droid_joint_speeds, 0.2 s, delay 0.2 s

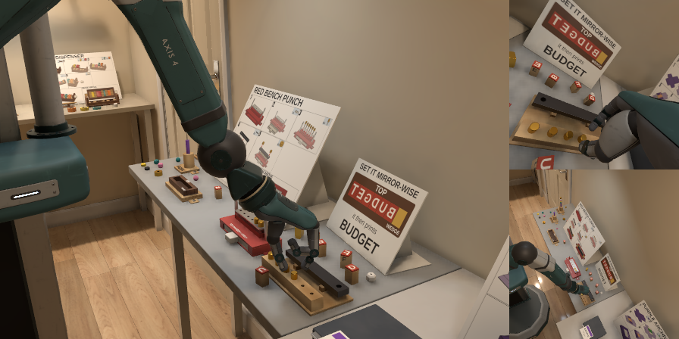R joints -63 45 114 -16 0, 294 491 58, 0 0 -100, 45 89 0, 10, tips 15 29 125, 15 65 125, 6 43 74. Torso joints 666. Base. Camera 897 98 474, -84 45 -32, 48 88 -3

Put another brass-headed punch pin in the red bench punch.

[0.00, 0.12, -0.06, -0.06, 0.00, 0.90, 0.000, 0.000, 0.000, 0.000, 0.000, 0.000, 0.000, 0.000, 0.000, 0.000, 0.000, 0.000, 0.00]
